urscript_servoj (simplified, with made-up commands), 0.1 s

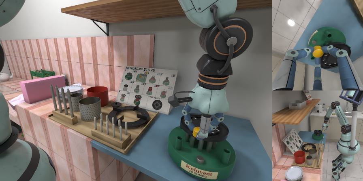R joints 53 31 108 27 34 -81, 319 -378 180, 18 2 -98, 98 11 18, 24, tips 0 -20 146, 18 10 146, -17 10 146. Torso joints 288. Base. Camera -50 -365 406, 83 45 -32, 48 -88 1
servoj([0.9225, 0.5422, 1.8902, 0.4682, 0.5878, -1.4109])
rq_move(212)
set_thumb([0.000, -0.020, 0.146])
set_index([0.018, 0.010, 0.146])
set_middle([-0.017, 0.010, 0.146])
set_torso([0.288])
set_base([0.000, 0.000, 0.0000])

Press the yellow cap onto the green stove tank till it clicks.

servoj([0.9427, 0.5759, 1.8717, 0.4737, 0.5731, -1.4141])
rq_move(238)
set_thumb([0.000, -0.001, 0.136])
set_index([-0.008, -0.004, 0.129])
set_middle([0.010, -0.003, 0.128])
set_base([0.000, 0.000, -0.0002])
